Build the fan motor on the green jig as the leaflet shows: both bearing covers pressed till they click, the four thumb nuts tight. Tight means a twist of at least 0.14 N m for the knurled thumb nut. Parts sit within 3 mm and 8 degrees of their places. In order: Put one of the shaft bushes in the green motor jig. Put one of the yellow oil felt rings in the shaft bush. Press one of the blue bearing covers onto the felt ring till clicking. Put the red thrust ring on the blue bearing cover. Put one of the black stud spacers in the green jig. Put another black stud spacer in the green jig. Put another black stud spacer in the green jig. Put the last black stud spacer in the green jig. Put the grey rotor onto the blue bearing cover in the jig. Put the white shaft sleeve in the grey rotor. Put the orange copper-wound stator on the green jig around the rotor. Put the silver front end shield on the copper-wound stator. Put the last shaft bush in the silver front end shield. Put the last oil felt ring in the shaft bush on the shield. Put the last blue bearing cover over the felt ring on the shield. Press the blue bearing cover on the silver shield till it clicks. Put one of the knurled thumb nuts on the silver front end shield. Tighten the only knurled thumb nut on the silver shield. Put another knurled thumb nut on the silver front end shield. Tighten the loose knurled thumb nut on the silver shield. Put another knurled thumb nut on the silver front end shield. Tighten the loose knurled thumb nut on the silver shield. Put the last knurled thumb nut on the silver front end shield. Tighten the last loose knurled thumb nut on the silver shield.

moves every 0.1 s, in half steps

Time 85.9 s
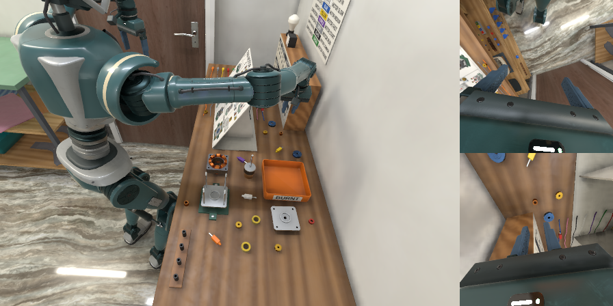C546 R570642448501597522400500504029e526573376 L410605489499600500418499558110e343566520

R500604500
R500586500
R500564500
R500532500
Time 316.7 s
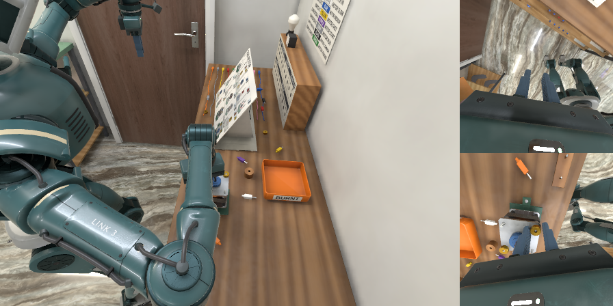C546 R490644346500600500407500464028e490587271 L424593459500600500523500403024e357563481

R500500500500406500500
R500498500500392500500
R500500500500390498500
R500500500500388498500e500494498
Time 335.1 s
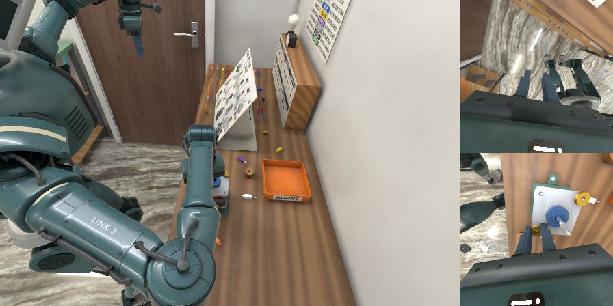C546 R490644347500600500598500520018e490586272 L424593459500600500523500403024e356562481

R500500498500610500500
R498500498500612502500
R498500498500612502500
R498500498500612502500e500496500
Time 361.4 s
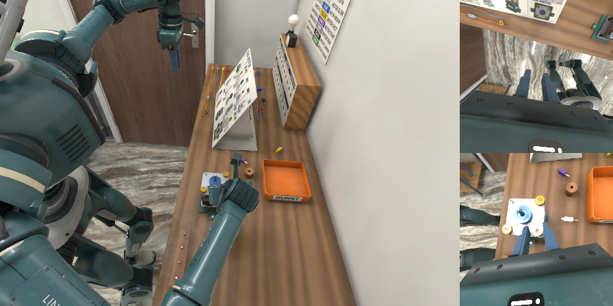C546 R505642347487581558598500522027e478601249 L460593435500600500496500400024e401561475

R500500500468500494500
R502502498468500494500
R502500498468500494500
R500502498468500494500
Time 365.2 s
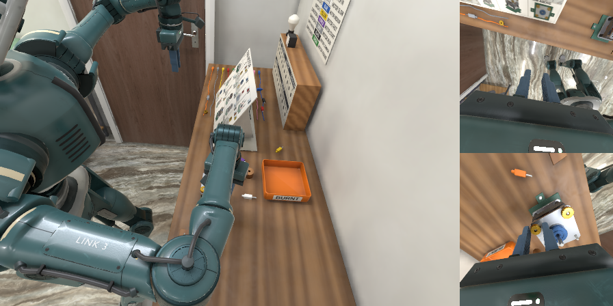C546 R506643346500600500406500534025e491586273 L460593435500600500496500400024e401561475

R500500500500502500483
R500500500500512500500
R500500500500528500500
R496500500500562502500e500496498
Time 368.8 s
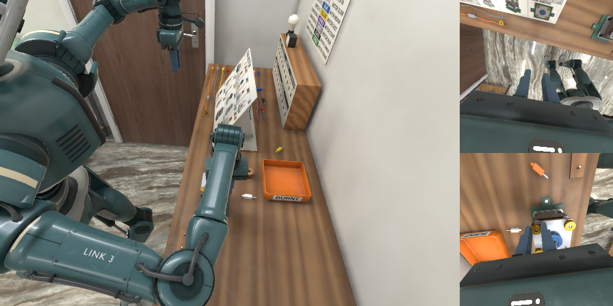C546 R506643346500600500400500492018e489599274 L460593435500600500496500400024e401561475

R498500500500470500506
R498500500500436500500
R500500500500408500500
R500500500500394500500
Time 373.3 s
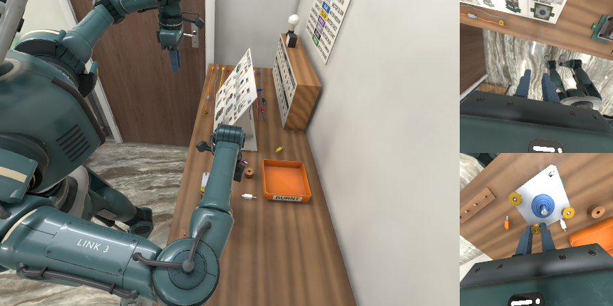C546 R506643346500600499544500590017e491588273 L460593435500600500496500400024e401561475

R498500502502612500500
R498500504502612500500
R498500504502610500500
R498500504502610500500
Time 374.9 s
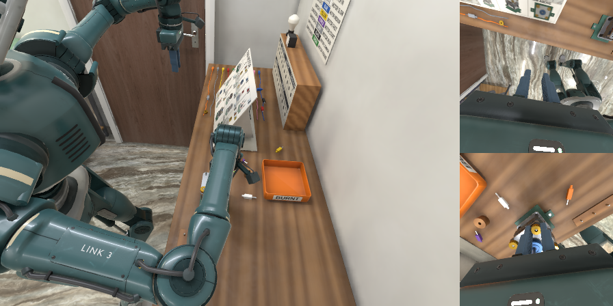C546 R506643346500600499453499412017e490595273 L460593435500600500496500400024e401561475

R500500502502610500500
R500500502502612500500
R500500502502604500500
R500500502502566500500
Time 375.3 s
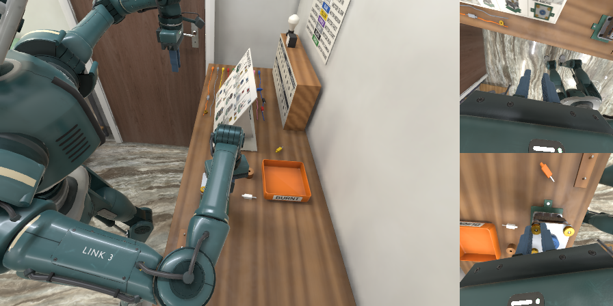C546 R506643346500600500402500482017e489597274 L460593435500600500496500400024e401561475

hold
hold
hold
R498500500500488500514
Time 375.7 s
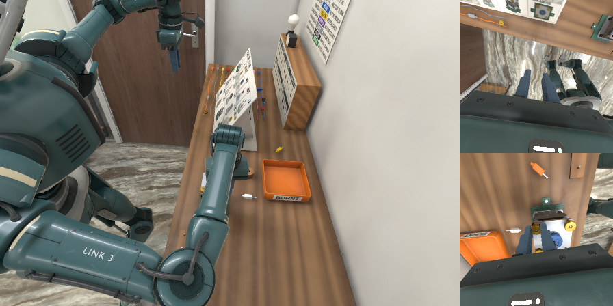C546 R506643346500600500400500492017e489598274 L460593435500600500496500400024e401561475

R498500500500472500507
R500500500500438500500
R502500500500408500500
R500500500500392500500
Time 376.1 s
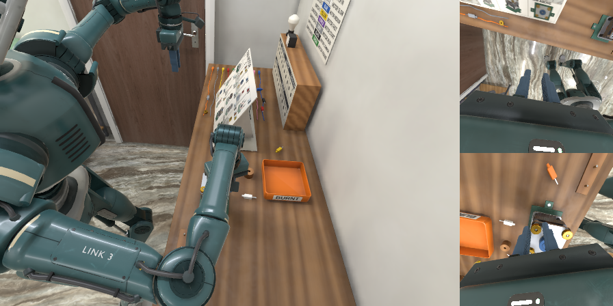C546 R506643346500600500412500452024e489596274 L460593435500600500496500400024e401561475

R500498500500390500500
R500500500500390498500
R502500500500390498500
R500500498500388500500
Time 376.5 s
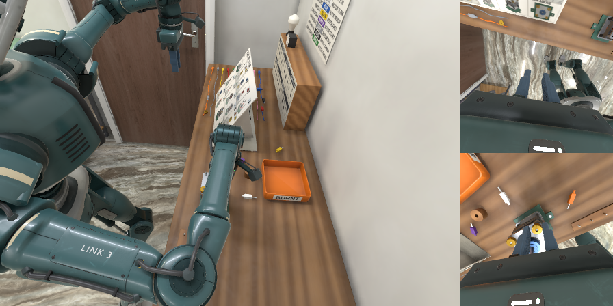C546 R506643346500600500475500403024e490594273 L460593435500600500496500400024e401561475

R500500498500388500500
R500500500500390500500
R500500500500390498500
R500500500500388498500
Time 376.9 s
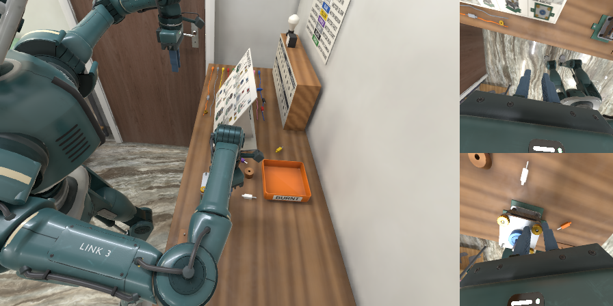C546 R506643346500600500553500416024e490592273 L460593435500600500496500400024e401561475

R500500500500388500500
R500500500500390500500
R500500500500390500500
R500498500500390498500
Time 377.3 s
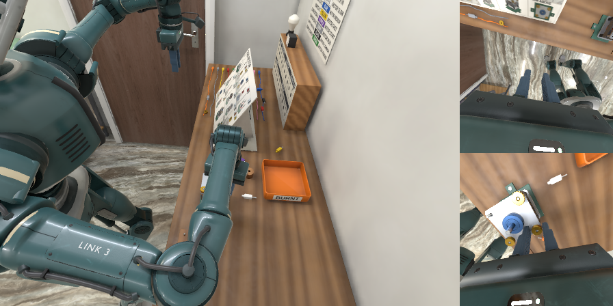C546 R506643346500600500596500472024e491590273 L460593435500600500496500400024e401561475

R500500500500390498500
R500500500498388500500
R500500500498388500500
R500500502500390500500
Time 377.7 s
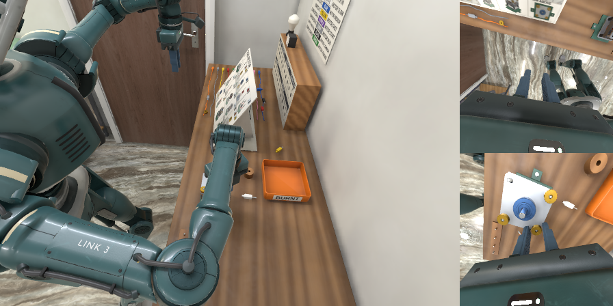C546 R506643346500600500581500559024e491588273 L460593435500600500496500400024e401561475

R500500500500390500500
R500500498500388500500
R500500500500388498500
R500500500500390498500
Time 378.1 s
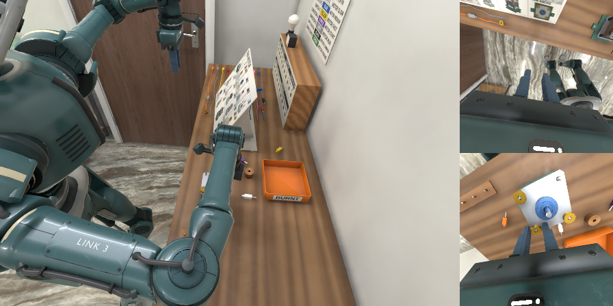C546 R506643346500600500512500599024e491587273 L460593435500600500496500400024e401561475

R500500500500390500500
R500500500500390500500
R500500500500388500500
R500500500498388498500
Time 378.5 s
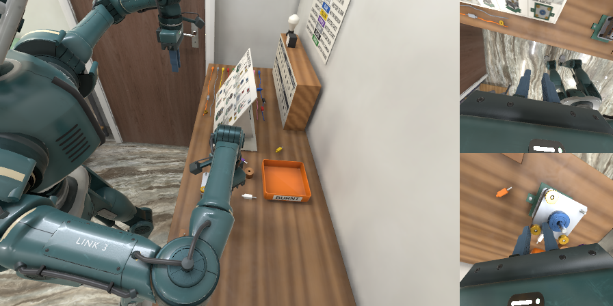C546 R506643346500600500435499576024e491586273 L460593435500600500496500400024e401561475

R500500500498398498500
R500500500500436500500
R500500500500476500500
R500500500500496500500
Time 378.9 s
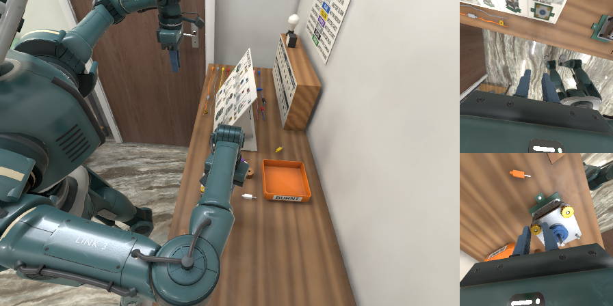C546 R506643346500600500407500537024e491585273 L460593435500600500496500400024e401561475

hold
R500500500500502500483
R502500500500512500500
R500500500500528500500
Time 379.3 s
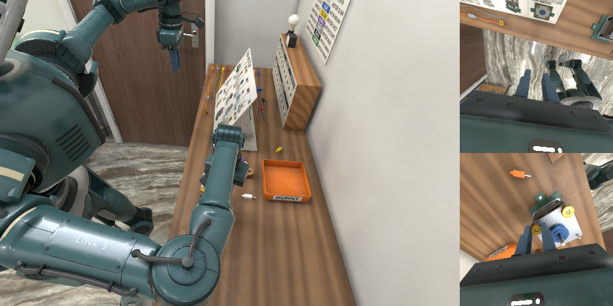C546 R506643346500600500408500540019e491585273 L460593435500600500496500400024e401561475

R498500500500562500500
R498500500500592502500
R498500500500608502500
R498500502502610500500
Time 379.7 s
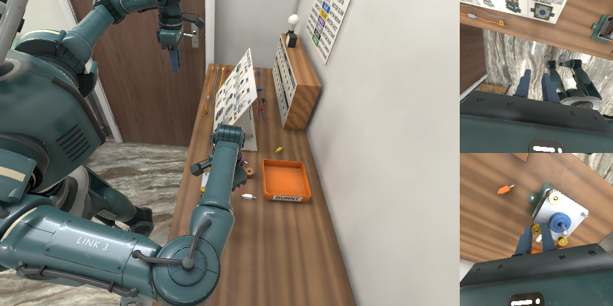C546 R506643346500600500438500578019e491586273 L460593435500600500496500400024e401561475

R498500502502610500500e500500500
R498500502502610502500
R498500502502610502500
R498500502502612502500
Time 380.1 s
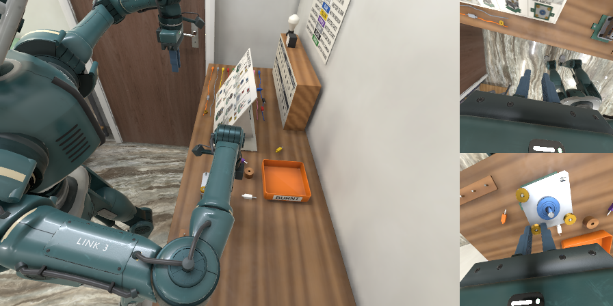C546 R506643346500600499525501597019e491587273 L460593435500600500496500400024e401561475

R498500502502612502500
R498500502502610500500
R498500502502610500500
R498500504502610500500
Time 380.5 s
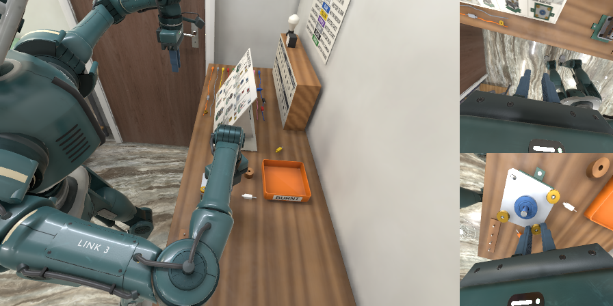C546 R506643346500600499588500548019e491589273 L460593435500600500496500400024e401561475

R498500504502610500500
R498500504502612500500
R498500504502612500500
R498500504502610500500
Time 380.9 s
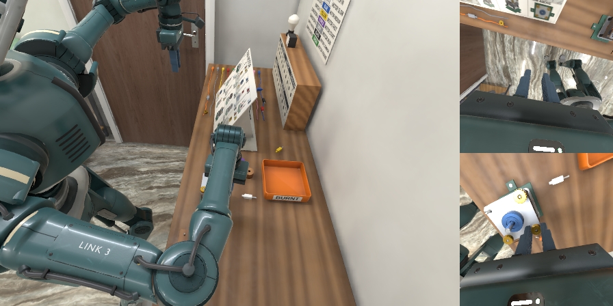C546 R506643346500600499598500478019e491591273 L460593435500600500496500400024e401561475

R498500504502610500500e500502500
R500500504502610500500
R500500504502610500500
R500500504502612500500
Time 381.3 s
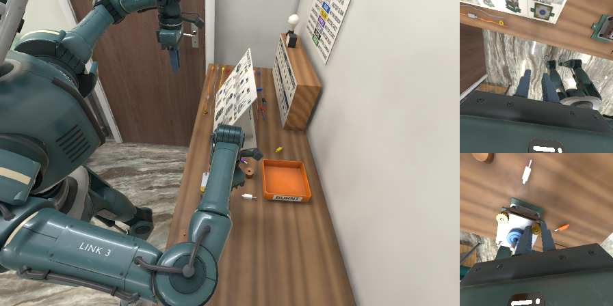C546 R506643346500600499543499410019e490592273 L460593435500600500496500400024e401561475

R500500502502612500500
R500500502502610500500
R500500502502610500500
R500500502502612500500
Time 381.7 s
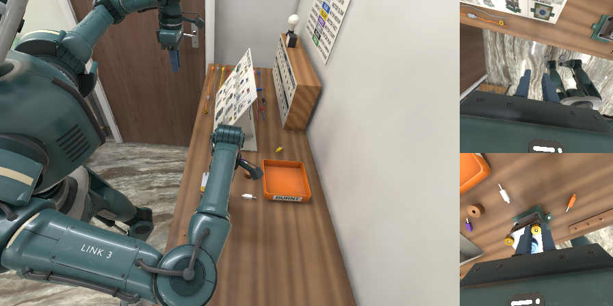C546 R506643346500600499463499407019e490594273 L460593435500600500496500400024e401561475

R500500502502612500500
R500500502502610500500
R500500502502610500500
R500500502502604500500
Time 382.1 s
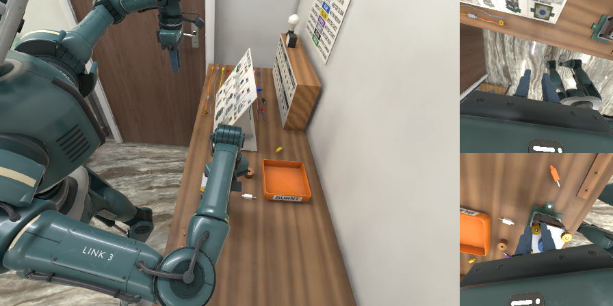C546 R506643346500600499407500464019e489597274 L460593435500600500496500400024e401561475

R498500502502566500500
R498500502502524500500
hold
hold
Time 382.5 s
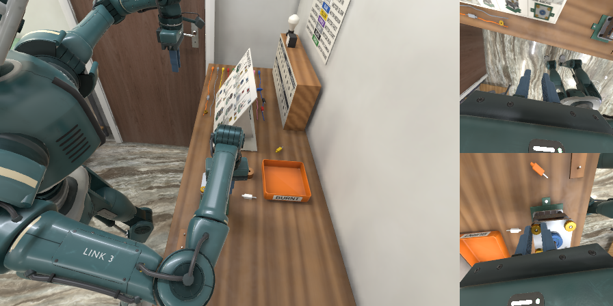C546 R506643346500600500400500493019e489598274 L460593435500600500496500400024e401561475

R498500502500488500514
R498500502500470500506
R500500500500436500500
R500500498500406500500
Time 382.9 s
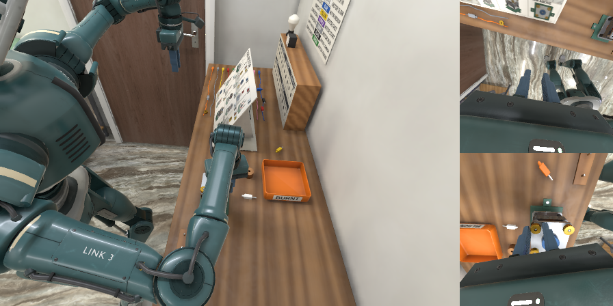C546 R506643346500600500405500469025e489598274 L460593436500600500496500400024e401561475

R500500498500392500500
R500500500500390500500
R502500500500390498500
R502500500500390498500
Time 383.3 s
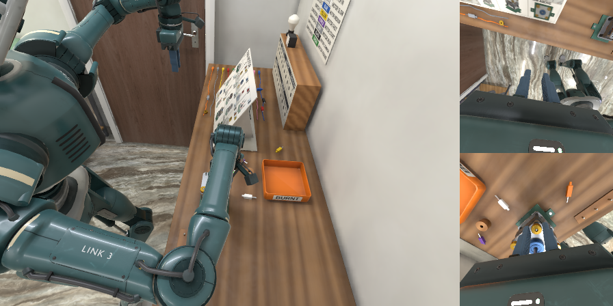C546 R506643346500600500447500415025e490595273 L460593435500600500496500400024e401561475

R500500500500388500500
R500500500500388500500
R500500500500390500500
R500500500500390498500
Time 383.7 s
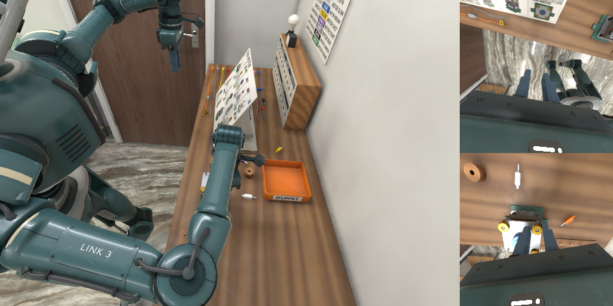C546 R506643346500600500536500407025e490593273 L460593435500600500496500400024e401561475

R500500500500390498500
R500500500500388500500
R500500500500388500500
R500500500500390500500
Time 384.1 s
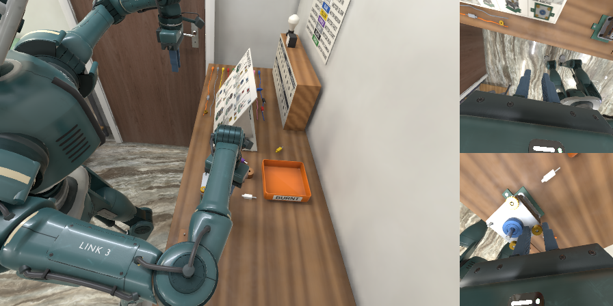C546 R506643346500600500593500463025e490591273 L460593435500600500496500400024e401561475

R500498500500390498500
R500500500500390498500
R500500500500388500500
R500500500498388500500
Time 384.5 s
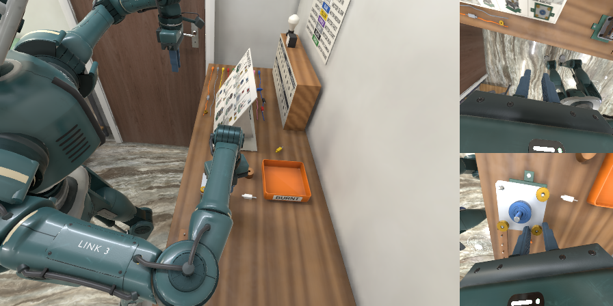C546 R506643346500600500595500532025e491589273 L460593435500600500496500400024e401561475

R500500500500390498500
R500500500500390500500
R500500498498390500500
R500500500500390500500
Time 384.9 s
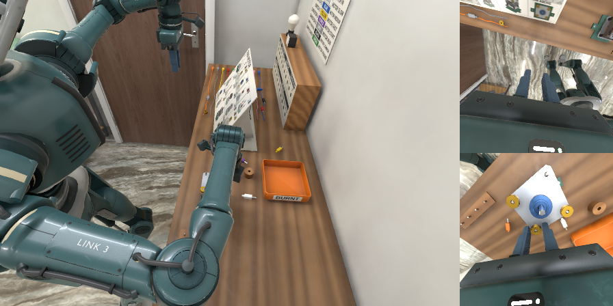C546 R506643346500600500532500595025e491588273 L460593435500600500496500400024e401561475

R500500502500388500500
R500500500500388498500
R500500500500390498500
R500500500500390500500
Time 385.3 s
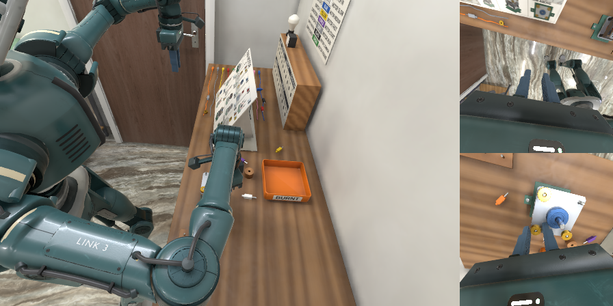C546 R506643346500600500461500592025e491586273 L460593435500600500496500400024e401561475

R500500500498390500500
R500500500498396498500
R500500500500434500500
R500500500500476500500
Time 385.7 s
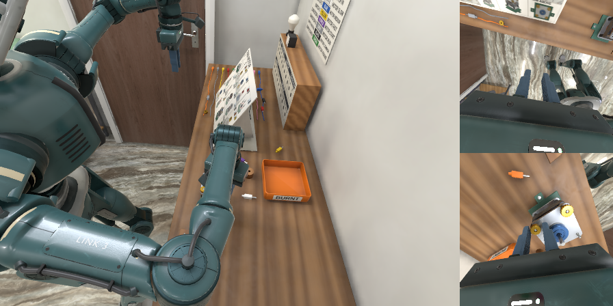C546 R506643346500600500407500538025e491585273 L460593435500600500496500400024e401561475

R500500500500496500500
hold
hold
R500500500500512500483
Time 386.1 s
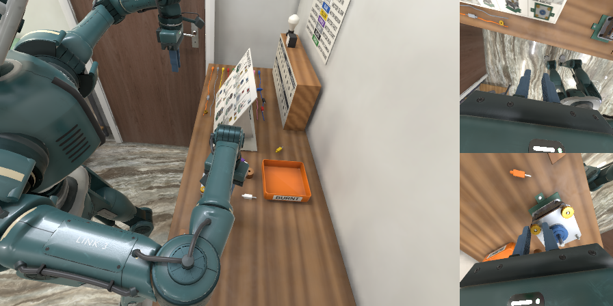C546 R506643346500600500407500537025e491585273 L460593435500600500496500400024e401561475

R500500500500530500500
R500500500500562500500e500496498
R500500500500592500500
R500500500500608500500
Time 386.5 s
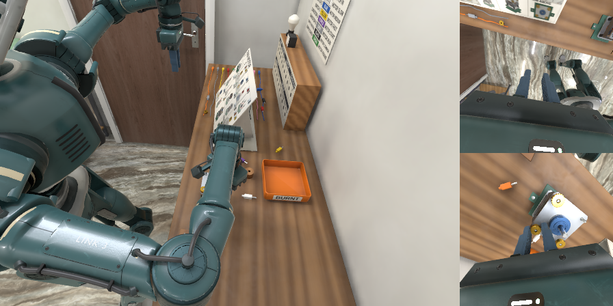C546 R506643346501600500438501578019e491585273 L460593435500600500496500400024e401561475

R500500500502610502500
R498500502502610502500
R498500502502612502500
R498500502502612500500
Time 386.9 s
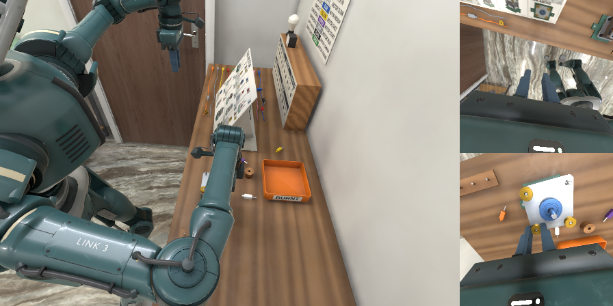C546 R506643346500600500515500599017e491587273 L460593435500600500496500400024e401561475

R498500502500610502500
R498500502502610502500
R498500502502610500500
R498500504502612500500
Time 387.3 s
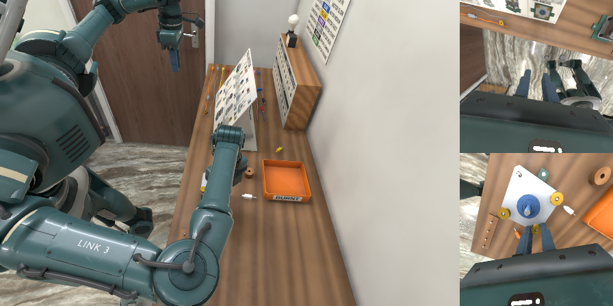C546 R506643346500600499582500557017e491588273 L460593435500600500496500400024e401561475

R498500504502612500500
R498500504502610500500e500502500
R498500504502610500500
R498500504502610500500
